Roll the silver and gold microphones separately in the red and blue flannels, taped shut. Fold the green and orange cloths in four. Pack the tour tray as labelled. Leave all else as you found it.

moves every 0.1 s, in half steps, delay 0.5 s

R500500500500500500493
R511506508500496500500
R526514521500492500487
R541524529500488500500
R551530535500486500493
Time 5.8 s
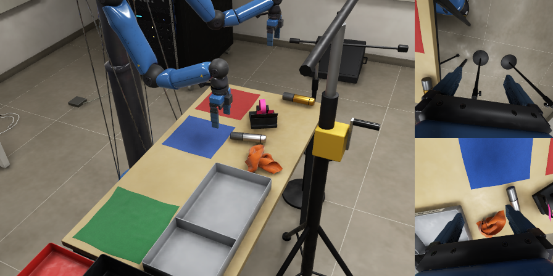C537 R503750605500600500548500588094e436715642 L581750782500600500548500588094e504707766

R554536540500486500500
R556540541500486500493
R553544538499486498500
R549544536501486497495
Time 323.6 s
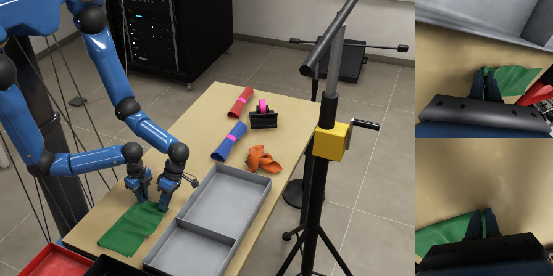C537 R423793542501600500566499575013e342736537 L443791528466591475463463415010e412729603

hold
hold
hold
R495500498497498499500 L501496497
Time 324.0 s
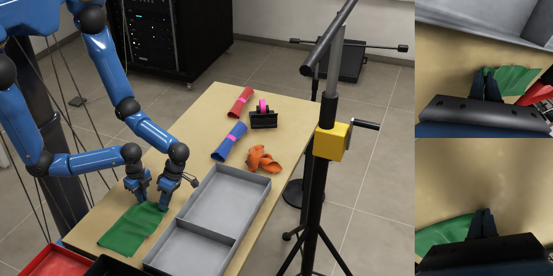C537 R422793542501600500566499575007e342736537 L443791528466591475463463415010e412729603

R495492498495494494500 L499492498499500498500
R495486498494492492500 L499488498
R495478498493492490500 L496486497499500498500
R494472496493492490495 L495480494500500496500
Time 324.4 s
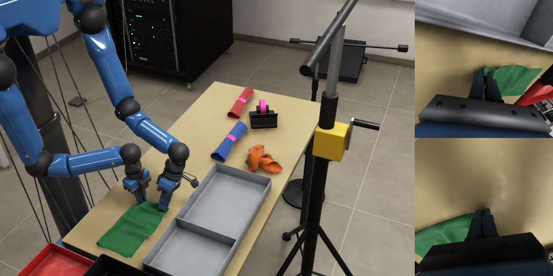C537 R422793541502600501566499575007e341736537 L443791528466591475463463415010e412729603

R491468491493492490500 L494474492500502496500
R487466484494490492500 L493470486500502496500
R485464479494490492500 L490468480499502494500
R483466475494492492500 L487468478499502494500
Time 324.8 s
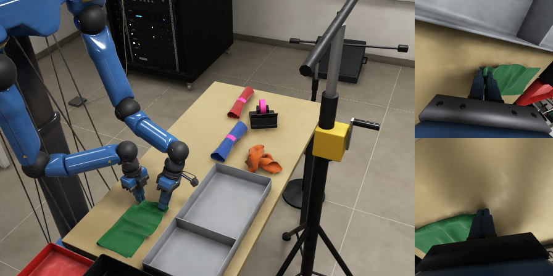C537 R421791541505600498563498578004e338737537 L443789527467591475463463415010e411729603

R482470473494492492500 L486470476501502493500
R478474471494492492500 L482472473501502493500
R477476467494494492500 L480476470499500494500
R475478463495494494500 L479478463499500494500
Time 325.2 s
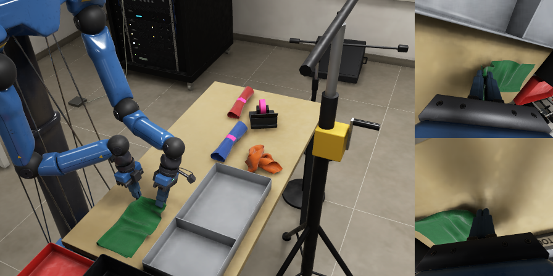C537 R419784539513599493558498582002e333737536 L442784525470592475461464415010e410729603

R474480462495496494500 L477480458501500493500
R473486460495498494500 L477484458501500493500
R472492458496498497500 L477490458499500494500
R472500458 L477498458497500495500
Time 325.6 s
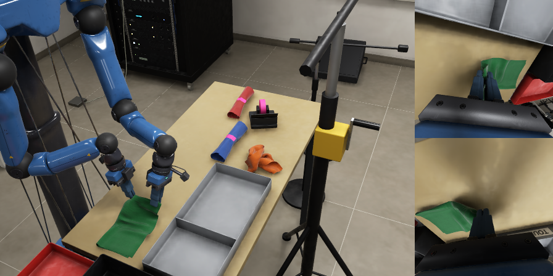C537 R414777532521597489552498586002e325736536 L438777519475594476458467416010e409729600

R473506460499500503500 L478504460
R474512462502500504500 L478510462496500497500
R476516461503500505500 L478514460
R476520461503500505500 L478518462498500496500
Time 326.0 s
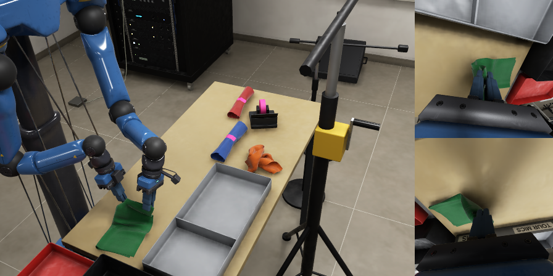C537 R409773523526596486549499587002e317735538 L433773510480595476456469416010e407727595

R477522462503500505500 L481520462
R478526464503500505500 L483526466499500498500
R478530466501500506500 L484526468496500497500
R481530471501500506500 L486526471
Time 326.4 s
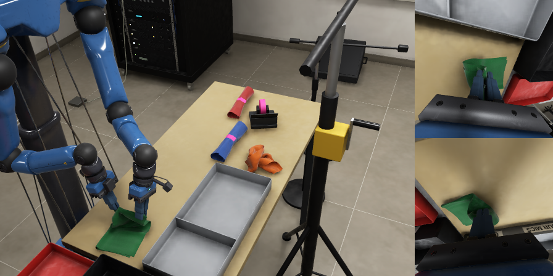C537 R403774514525596487549499587002e313734542 L427774501482595474455469416010e406725590

R486526480503500505500 L489522479
R491514491 L495514489499498498500
hold
R498502501
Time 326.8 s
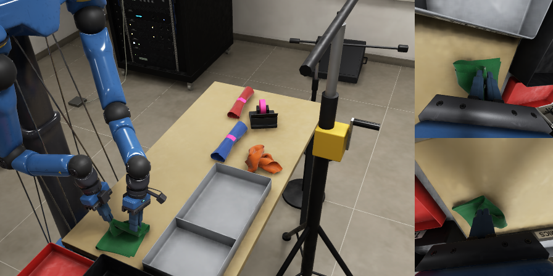C537 R398779505522597489549499587002e314734547 L423780493483595474454469417010e405721584

L503498501
R499500503 L503496501
R505492506500500500500 L504490504
R512482510499500498500 L507480510
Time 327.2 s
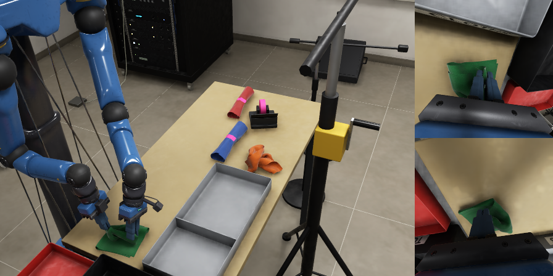C537 R396783501519598490549499587002e316734548 L420784489484595473454469417010e404719581

R517472512498500496500 L511472512
R520466512498500496500 L511468517
R517462512497500495500 L510464515
R517460512496500493500 L513460512501500497500
R514458511496500491500 L514456511500500496500
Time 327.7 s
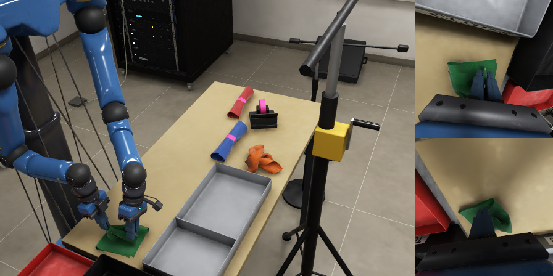C537 R396783502519598490549500587002e316734548 L421783489485595473454469417010e404720581

R514454511495500489500 L513454509500500496500
R514454511495500489500 L513454509499502494500
R516454510495498489500 L513454509499502494500
R516454510495500489500 L513454509500500496500
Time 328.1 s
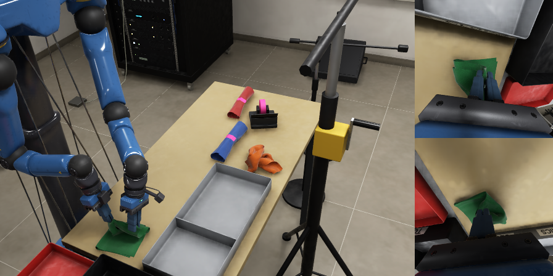C537 R400777504522597488549500587002e316734546 L423777492485595472454469417010e405721584

R515454508495500489500 L514454506500498496500
R513460507495500489500 L513460504500500496500
R510468506496500491500 L509468504500500496500
R506482504 L504482504
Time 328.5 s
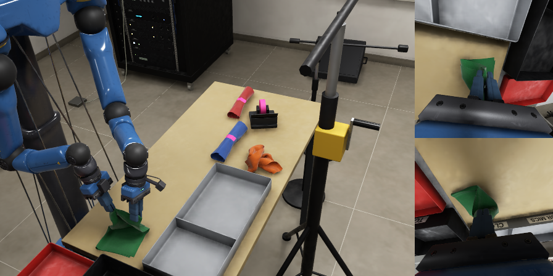C537 R403766507529594484549500587002e315734545 L426766494489595472453470417010e405722585

hold
hold
hold
hold
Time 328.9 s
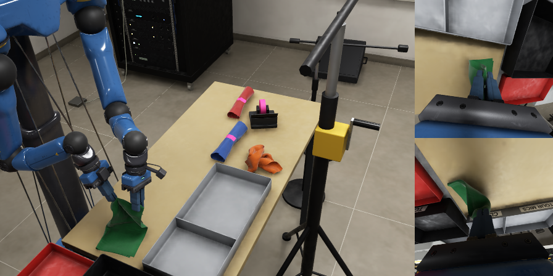C537 R406757508536591480549499587002e315734543 L429757496492596472452471417010e406722584

hold
hold
hold
hold
R500494500 L500494500
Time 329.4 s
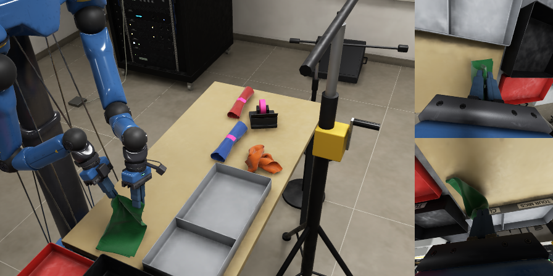C537 R407754509539590479549499587002e315734543 L430754496494596472452472417010e406721584

R500480500e500482500 L500480500e499482498
R500464500e500464500 L500462500e500464500
R500454500e502458499 L500452500e499456498
R498452501e502460499 L500454500e499458498
R498458501e500460500 L500458500e500460500
R500472500e496462500 L500472500e499464503
Re496478500 L500490500
R500498500
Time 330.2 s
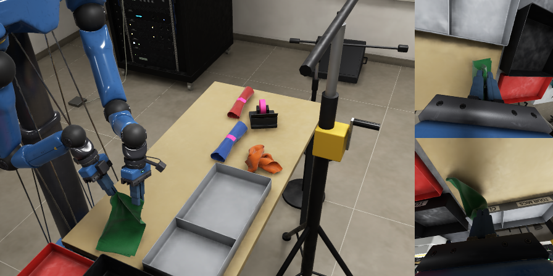C537 R408749509539590479549499587002e316730543 L430749496494596472452472417010e406717584

hold
hold
hold
hold
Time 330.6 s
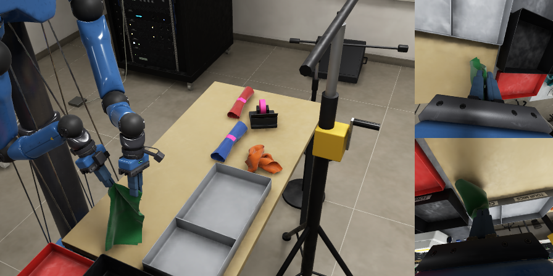C537 R407740509539590479549499587002e316721543 L430740496494596472452472417010e406708584

L500498500
hold
R511488508499500498500 L509488509501500497500
R524472521496500497500 L524472521500500496500
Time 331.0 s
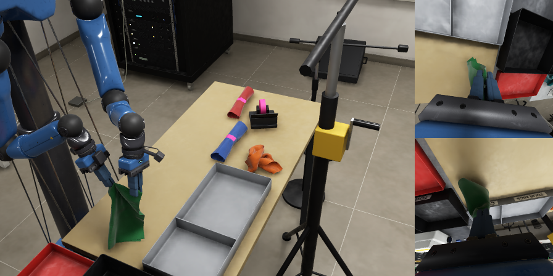C537 R407740509539590479549499587002e315721543 L430740496494596472452472417010e406708584

R533464530496498497500 L535464529500500496500
R539466537498498496500 L539464537500500496500
R539470538 L538470539499500494500
R535478538499500498500 L533480539500500496500
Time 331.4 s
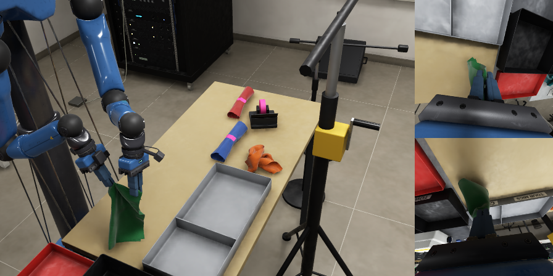C537 R408740509539590479549499587002e315721543 L430740496494596472452472417010e406708584

R530484538 L530484538502500495500
R528486538499500498500 L530486537
R523488533 L525490532501500497500
R518492527 L517494525501500497500
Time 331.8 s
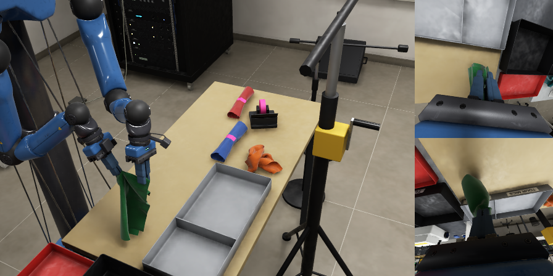C537 R415733516541588477548500588002e322722539 L438732503498596471451474417010e408709586

R513496516 L510496515
hold
L500498500
hold
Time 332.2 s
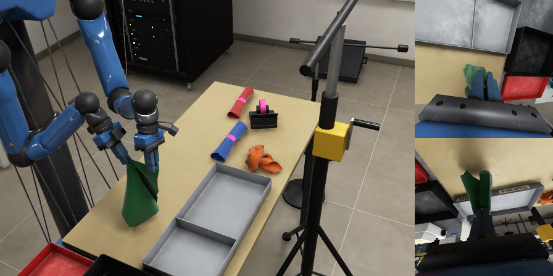C537 R421729523542588476548500587002e331723536 L444729511501596472450476417010e410710590

hold
hold
hold
hold
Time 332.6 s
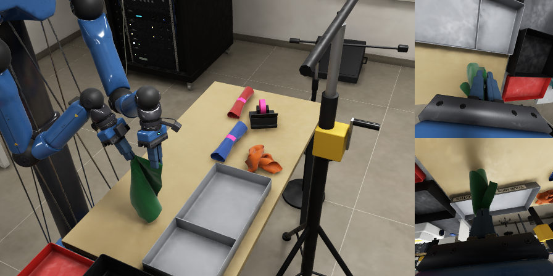C537 R424729527542588476548500588002e335723536 L447728514502596472449477417010e410711591

hold
hold
hold
hold
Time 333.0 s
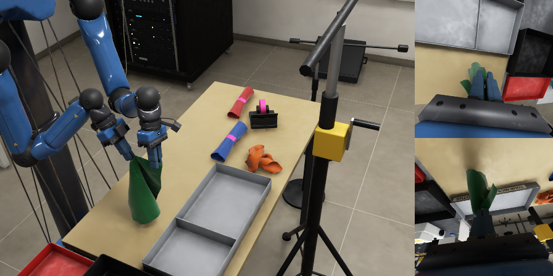C537 R424729527542588477548500588002e334723536 L446728514502596472449477417010e411711591

hold
hold
hold
hold
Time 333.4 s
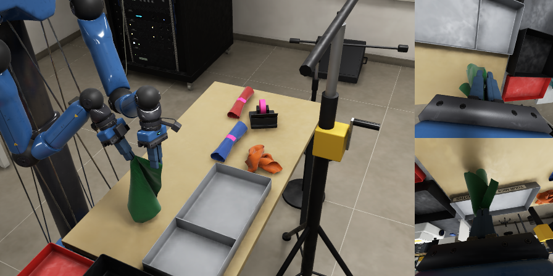C537 R424729527542588476548500588002e334723536 L447728514502596472449477417010e411711591

hold
hold
hold
hold
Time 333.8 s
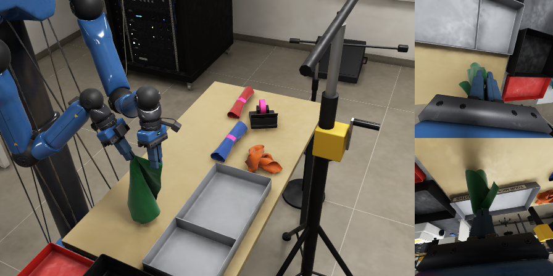C537 R424729527542588476548500588002e334723536 L447728514502596472449477417010e411711591

hold
hold
hold
hold
